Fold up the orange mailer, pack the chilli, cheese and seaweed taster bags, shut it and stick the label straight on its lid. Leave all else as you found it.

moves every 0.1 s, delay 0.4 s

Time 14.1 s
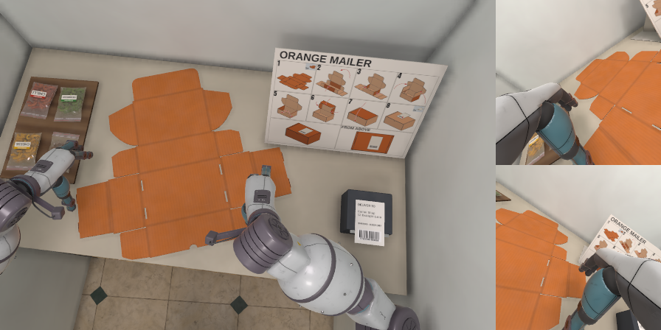C572 R506719296501600500511500599119t521486652i530630654m506630655e584733224 L390726312499600499489499401119t522514652i530370654m506370654e317741228

hold
Le506507502
Le516517504
Le523523505
Le525523506
Le526522506
L500501500e527521507
Le528520507
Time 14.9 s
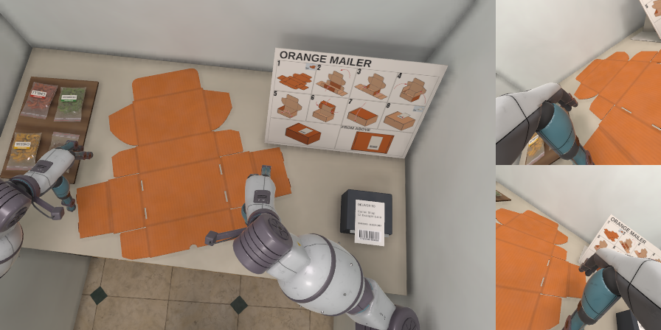C572 R506719296501600500511500599119t521486652i530630654m506630655e584733224 L390726312500600500489500401119t521514652i530370654m506370654e320744229

Le524515506
hold
hold
hold
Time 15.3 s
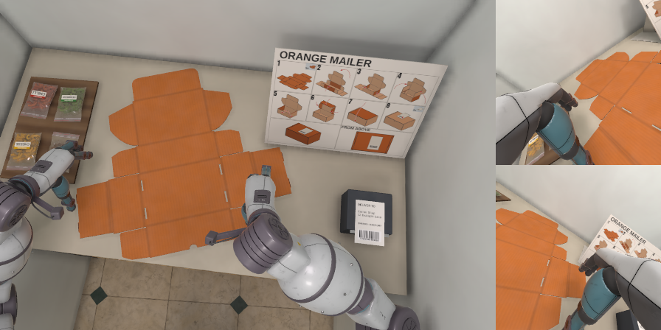C572 R506719296501600500511500599119t521486652i530630654m506630655e584733224 L390726312500600500489500401119t522514652i530370654m506370654e332754231

B497500500
B487502500
B472505500
B458507500
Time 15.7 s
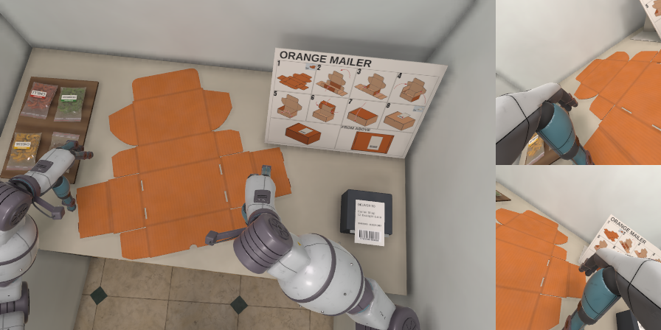C572 R506719296501600500511500599119t521486652i530630654m506630655e584733224 L390726312499600500489500401119t522514652i530370654m506370654e338758233

B449508499
B444509499
B445509500
B451508500
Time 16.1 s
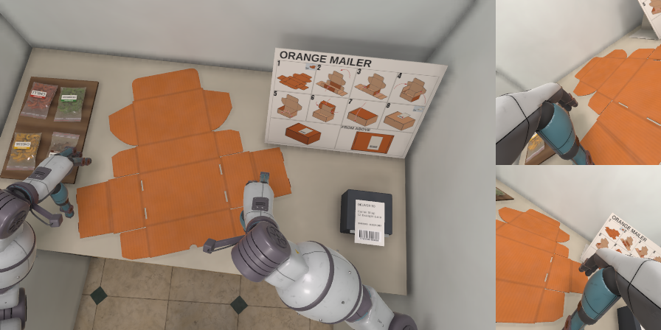C572 R504720289500600499511501599119t521486652i530630654m506630655e583733219 L388727306499600499489499401119t522514652i530370654m506370654e336758227

B462506500
B475504499
hold
hold
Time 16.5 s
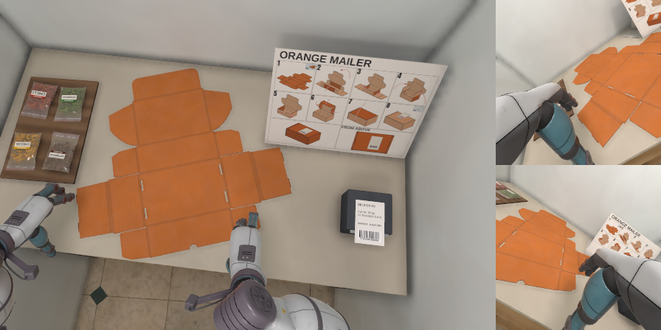C572 R497719264501600501511499599119t521486652i530630654m506630655e577733196 L381726281499600500488500401119t522514652i530370654m506370654e330758204

hold
hold
hold
L499498497
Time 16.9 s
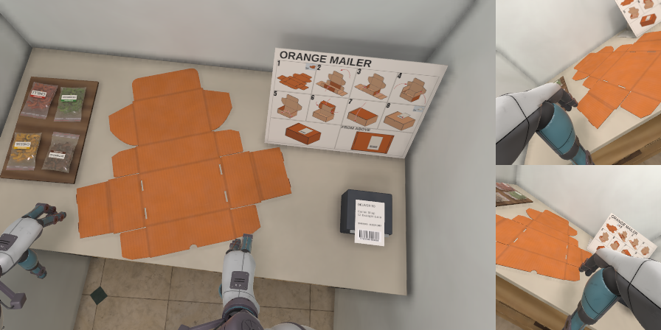C572 R495719255501600501512499599119t521486652i530630654m506630655e573733184 L379726271499600500488500401119t522514652i530370654m506370654e327758193

hold
hold
hold
hold
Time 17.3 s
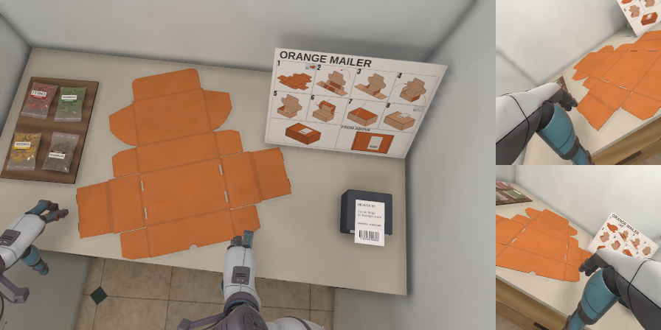C572 R495719256501600500512500599119t521486652i530630654m506630655e574733185 L379726273499600500488500401119t522514652i530370654m506370654e327758194

R500499499
R500495500e497500501 L500495500e498495500
R500489500e493498501 L500488500e495486499
R500482500e492492500 L500481500e494479498
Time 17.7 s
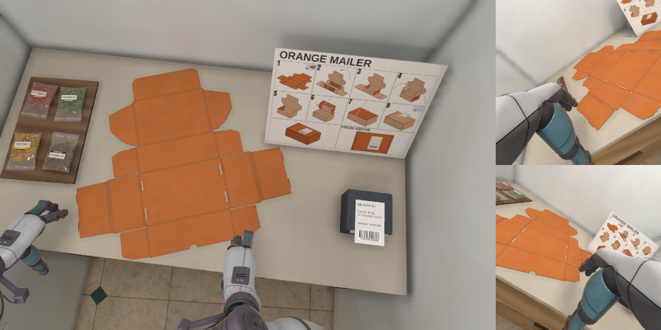C572 R495719256501600500512500599119t521486652i530630654m506630655e574733184 L379726273499600500488499401119t522514652i530370654m506370654e327758193

R500476500501500500500e492486501 L500476500501500500500e495475499
R500471500e491483504 L500472499e496472501
R500475500e492483502 L500475500e496474500
R500478500e495482499 L500478501e497476498
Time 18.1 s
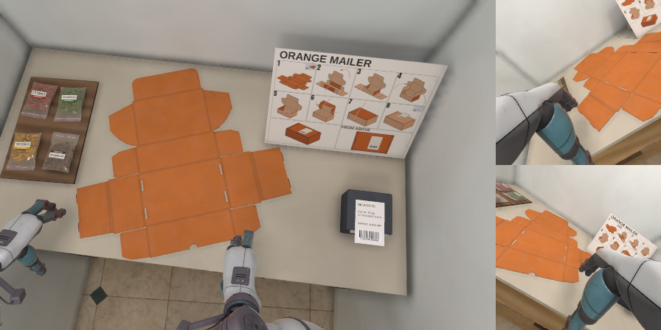C572 R495716256500600500512500599119t521486652i530630654m506630655e572733185 L379723273499600500488500401119t522514652i530370654m506370654e326755194

R500479500e495482499 L500478500e497476497
R500478500e495481498 L500477499e497476497
R500479499e496481497 L500479500e498477496
R500479500e496481496 L500479500e498476495
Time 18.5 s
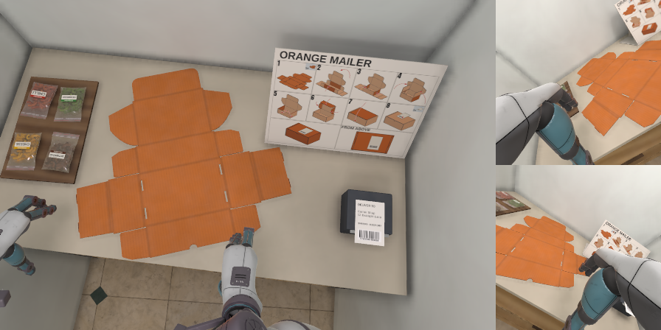C572 R495704256500600501512499599119t521486652i530630654m506630655e568726186 L379711273499600501488500401119t522514652i530370654m506370654e324743194

R500479500e495480496 L500479500e497475494
R500480500e495481495 L500480500e496475493
R500482500e495483493 L500482500e496476492
R500487500e495485490 L500487500e496478489
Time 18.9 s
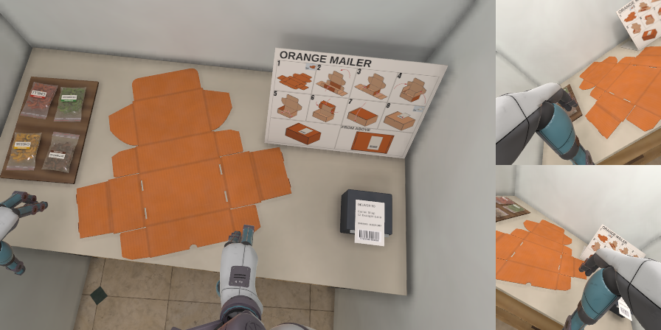C572 R495694256500600501512499599119t521486652i530630654m506630655e566717185 L379701273499600501488501401119t522514652i530370654m506370654e323732193

Re495491490 Le496483488
R500503500499500500500 L500503500499500500500
hold
hold
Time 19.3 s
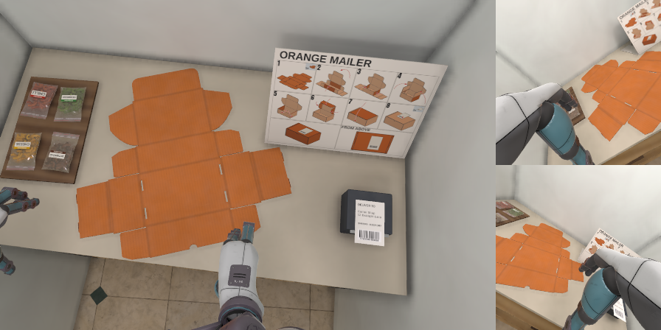C572 R495686256500600501512499599119t521486652i530630654m506630655e564709182 L379693273499600501488501401119t522514652i530370654m506370654e322721190

hold
hold
R502512520499498500500t500502501i500498501m500498500e514485497 L508516516499496500500t500498501i500502501m500502500e494492502
R504526541499495500500t500505501i500494501m500494500e521476497 L515535534497492499500t500495501i500506501m500506500e503495506
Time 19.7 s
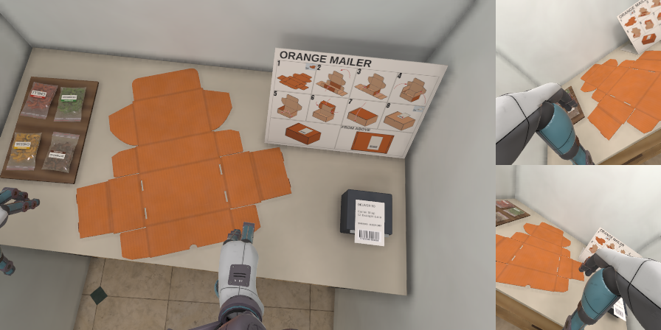C572 R495687256500600500512500599119t521486652i530630654m506630655e563708179 L379694273499600499488499401119t522514652i530370654m506370654e321717187

R508532550498495500500t500509501i500491501m500491500e509487500 L518545543497491499500t500491501i500509501m500509500
R508533551498495501500t500510501i500490500m500489500e495500505 L520546544497491499500t500490501i500510500m500511500
R506531550499494501500t500511500i500491500m500489500 L519543542498491500500t500489500i500509500m500511500
R505530548500494500500t500511500i500490500m500489500 L518542540498492500500t500489500i500510500m500511500
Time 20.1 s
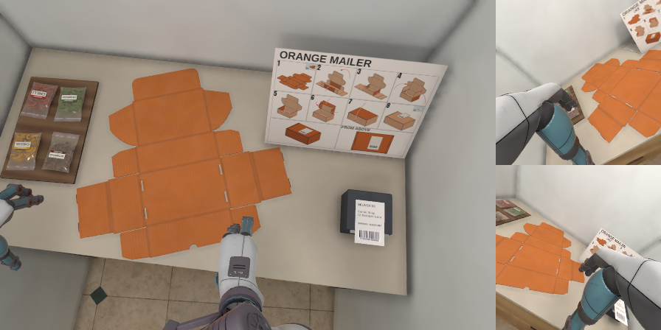C572 R495689261501600499509501600119t521488652i530628654m506629654e565705179 L381698277499600498492498400119t522512652i530372654m506371654e320716187

R505530547500495500500t500511500i500490500m500489500 L518543539498491500500t500489500i500510500m500511500
R506531548500495500500t500511500i500489500m500489500 L519544540498491500500t500489500i500511500m500511500
R507532549500495500500t500511500i500489500m500489500 L519544542499491500500t500489500i500511500m500511500
R506532549499495500500t500510500i500489500m500489500 L518541539499492500500t500490500i500511500m500511500
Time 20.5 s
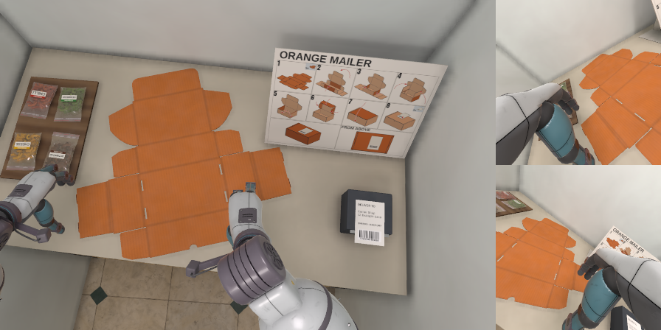C572 R498704283501600495501505600095t522500653i530615655m506616654e565702182 L389717295501600492506492400095t522500653i530385655m506384654e330719193

R505531548499494500500t500502500i500498500m500499500 L512525523500495500500t500498500i500502500m500501500
R505531548500494500500t500512499i500492499m500496499 L504508508t500488499i500508499m500504499
R505530547501495500500t500499500i500498500m500498500 Lt499501500i500502500m500502500
R505530546500495500500t500502500m500496500e469485525 Lt500498500m500504500
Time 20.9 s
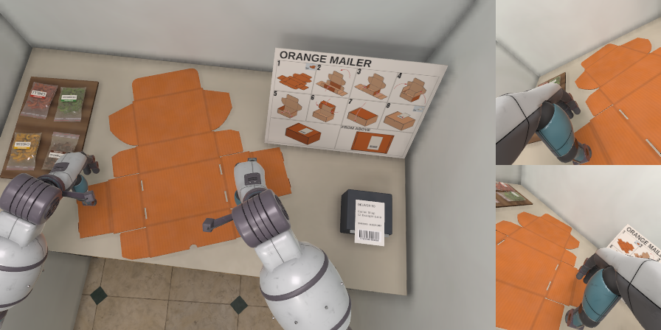C572 R500717304502600492493508599068t522514653i530602655m506602655e557702188 L397736312502599488519488403068t522486653i530398655m506398654e345721200

R505528544500495500500t500507500i500495500m500497500 Lt500493500i500505500m500503500
R505525540500496500500t500501500i500501500m500499500 Lt500499500i500499500m500501500
R504520531501497500500i500501500 Li500499500
R501510516
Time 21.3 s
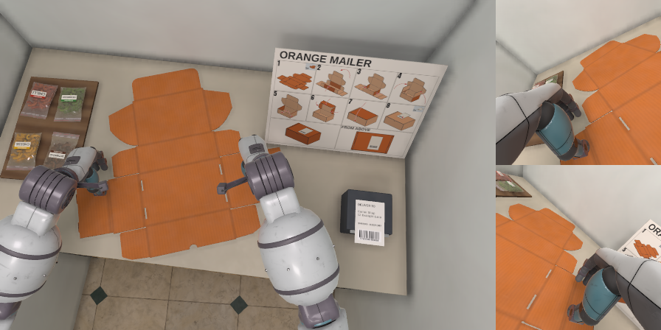C572 R502731325502599489484511598056t521520653i530595654m506597654e544699198 L398740316503599488522488403056t521480653i530405654m506403654e350721203

hold
R501499500501500499500
hold
hold
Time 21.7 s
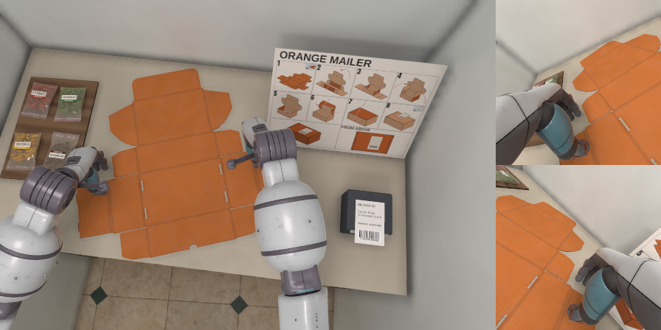C572 R504740340502599487479513597054t521521653i530596655m506596654e529690209 L398741317503599488522488403054t521479653i530404655m506404654e350721202

R499500501
hold
R499498501
hold
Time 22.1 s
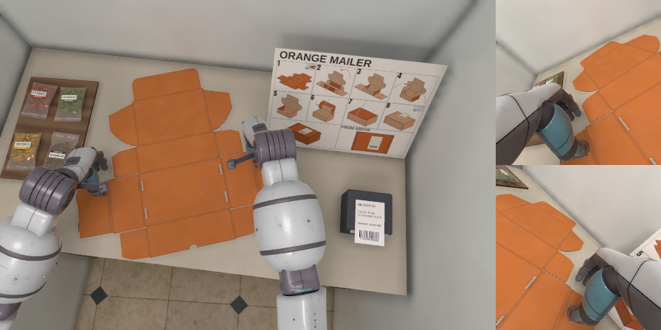C572 R505740340503599488479513597055t521520653i530596655m506596654e528690209 L399740316503599489522488403055t521480653i530404655m506404654e350721202

hold
hold
R500506500 L500506500
R500511500 L499511500
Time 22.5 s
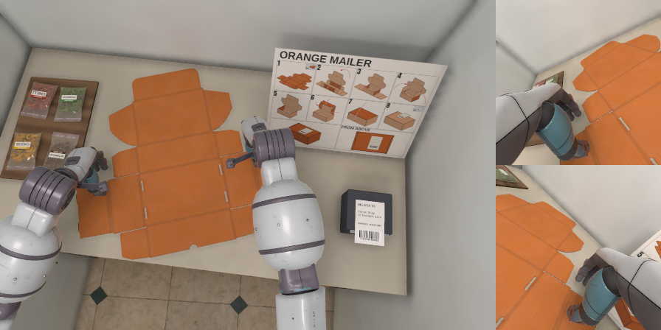C572 R504740340503599488479512597055t521520653i530596655m506596654e527689210 L398740316503599489522488403055t521480653i530404655m506404654e350721202

R499515500 L499515500
R499513500 L500513500
R500514500 L500513500
R501513500 L500512500
R501511499 L500508500
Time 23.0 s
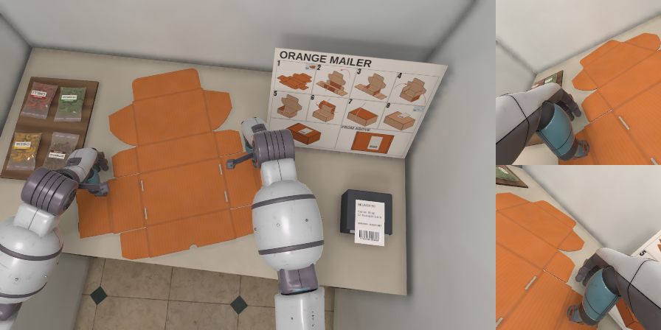C572 R504743340503599488479513597055t521520653i530596655m506596654e527690210 L398743316503599488522488403055t521480653i530404655m506404654e350722202

hold
Ri500502500
Ri500503501
hold
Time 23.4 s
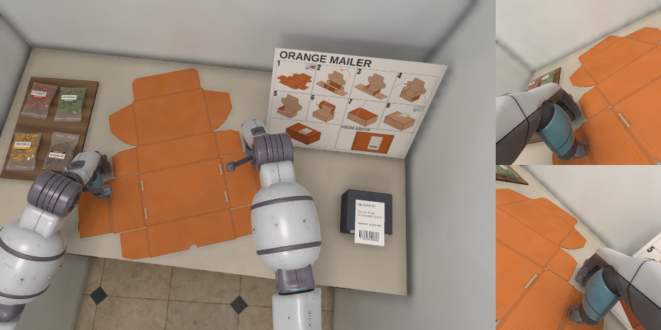C572 R504746341503599489479511597054t521520653i530594654m506596654e525691209 L398748316503599489522488403055t521480653i530404655m506404654e350724200

hold
Ri501504501 L501500503
Ri501505501 L501501504
hold
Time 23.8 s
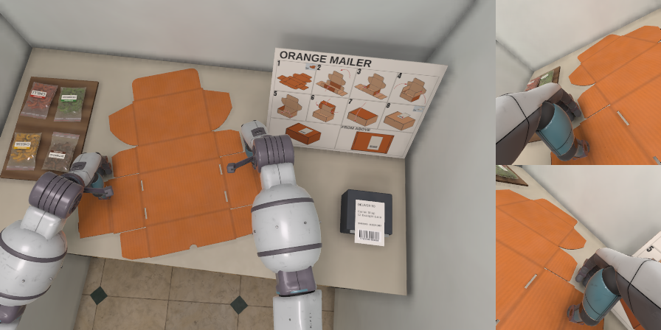C572 R504747341502599490479510597054t521520653i530594654m506595654e526692209 L398749316503599489522488403055t521480653i530404655m506404654e350725200

hold
Ri500506501
R500510499
R501509497i500506501 L500500500
R501506495i500507501 L501500498
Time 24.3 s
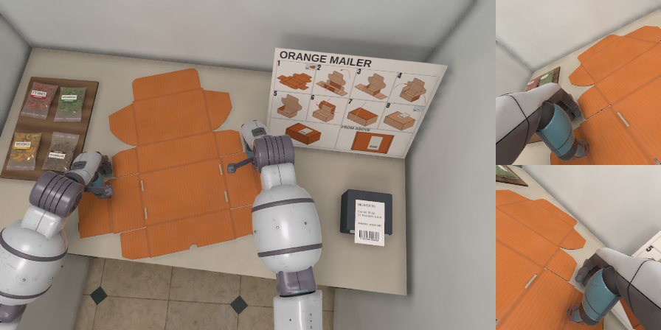C572 R504747341502600490479510597054t521520653i530594654m506596654e526692209 L398749316503599489522488403055t521480653i530404655m506404654e351724200

R502504493 L502501496
R502502493 L502500494
R501501494i501501500 L501500495
Ri500498500
Ri500496499
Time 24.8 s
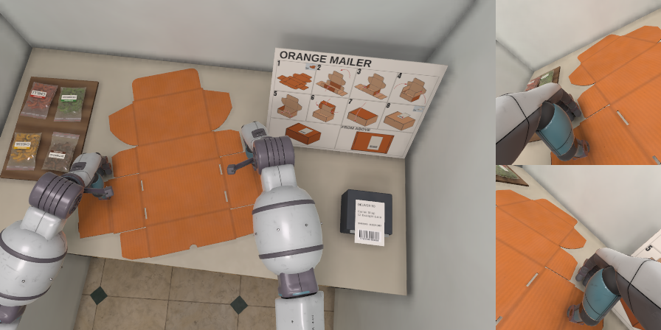C572 R504746339502599490479510597056t521520653i530598655m506596654e527693208 L398749315503599489522488403055t521480653i530404655m506404654e350725200

Ri500495499
Ri500495499
Ri500496500
hold
